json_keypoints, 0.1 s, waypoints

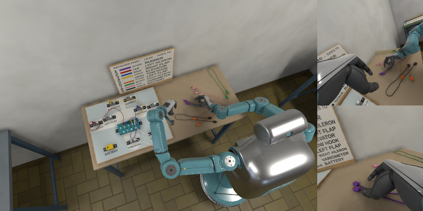R 562 174 36, 39 72 -57, 88 -48 0, 15, tips 15 26 124, 15 68 125, 6 44 74. L 471 388 242, -4 -31 -95, -75 63 -17, 15, tips 15 -26 124, 15 -68 125, 7 -44 75. Base. Camera 25 622 1356, 41 -13 -90, -33 -94 -2
{"right": {"points": [514.8, 87.7, 104.4, 546.5, 182.5, 35.8, 577.1, 165.9, 35.7], "thumb": [15.1, 26.0, 124.2], "index": [15.2, 68.0, 125.1], "middle": [6.3, 43.7, 74.1]}, "left": {"points": [475.3, 424.5, 356.3, 457.3, 398.9, 239.1, 483.7, 376.7, 245.2], "thumb": [15.2, -25.8, 124.2], "index": [15.4, -68.0, 125.2], "middle": [6.6, -43.7, 74.7]}, "base": [0.0, 0.0, 0.000]}

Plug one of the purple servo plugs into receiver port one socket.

{"right": {"points": [523.3, 104.8, 96.5, 552.0, 200.6, 27.8, 583.4, 184.7, 27.8], "thumb": [15.3, 25.8, 123.7], "index": [15.2, 67.3, 125.1], "middle": [6.3, 43.6, 73.2]}, "left": {"points": [474.8, 424.7, 356.8, 457.3, 399.1, 239.6, 483.7, 377.3, 245.6], "thumb": [15.2, -25.5, 124.2], "index": [14.6, -67.8, 125.2], "middle": [6.6, -43.7, 74.8]}, "base": [0.0, 0.6, 0.000]}
